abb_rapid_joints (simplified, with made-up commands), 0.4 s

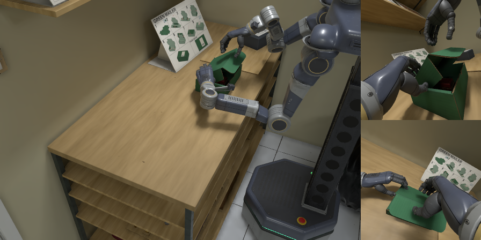R joints 11 51 -55 116 15 -105 65, 460 4 1019, 14 24 -96, 99 -6 13, 50, tips 15 14 124, 21 80 125, 4 79 126, -12 80 122, -28 82 109. L joints 13 19 1 79 87 -80 -65, 517 79 918, 16 -79 -59, -48 46 -74, 38, tips 18 -25 123, 21 -80 125, 4 -76 125, -12 -73 122, -28 -74 109. Torso joints 566. Base. Camera 68 1361 1762, 33 -70 -64, -90 -43 0
T_ROB_R: MoveAbsJ [10.7,50.7,-54.9,116.3,15.2,-105.4,65.0], v10, fine, tool0;
T_ROB_R: g_MoveTo 50.3;
T_ROB_R: Set_thumb [15.4,14.2,124.1];
T_ROB_R: Set_index [21.1,79.7,125.3];
T_ROB_R: Set_middle [3.6,79.3,125.6];
T_ROB_R: Set_ring [-12.3,79.8,121.6];
T_ROB_R: Set_little [-27.8,81.9,108.9];
T_ROB_L: MoveAbsJ [12.8,18.6,1.5,78.5,86.6,-79.8,-64.6], v10, fine, tool0;
T_ROB_L: g_MoveTo 38.4;
T_ROB_L: Set_thumb [17.8,-24.5,123.0];
T_ROB_L: Set_index [21.1,-79.7,125.3];
T_ROB_L: Set_middle [3.9,-76.2,125.3];
T_ROB_L: Set_ring [-12.3,-73.0,121.8];
T_ROB_L: Set_little [-27.8,-74.5,109.3];
Set_torso [566.4];
Set_base [0.0,0.0,0.0];

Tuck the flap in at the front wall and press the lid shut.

T_ROB_R: MoveAbsJ [11.2,50.4,-54.9,116.2,15.3,-104.7,64.4], v10, fine, tool0;
T_ROB_R: g_MoveTo 49.7;
T_ROB_R: Set_thumb [15.7,14.9,124.8];
T_ROB_R: Set_index [21.1,79.8,125.3];
T_ROB_R: Set_middle [3.6,79.3,125.5];
T_ROB_R: Set_ring [-12.3,79.5,121.6];
T_ROB_R: Set_little [-27.7,81.5,108.9];
T_ROB_L: MoveAbsJ [12.6,18.5,1.4,77.8,86.6,-79.6,-65.3], v10, fine, tool0;
T_ROB_L: g_MoveTo 44.0;
T_ROB_L: Set_thumb [14.6,-17.0,124.1];
T_ROB_L: Set_index [21.2,-75.9,125.1];
T_ROB_L: Set_middle [3.9,-77.1,125.3];
T_ROB_L: Set_ring [-12.3,-72.8,121.8];
T_ROB_L: Set_little [-27.7,-74.6,109.3];
Set_base [0.0,0.1,0.0];
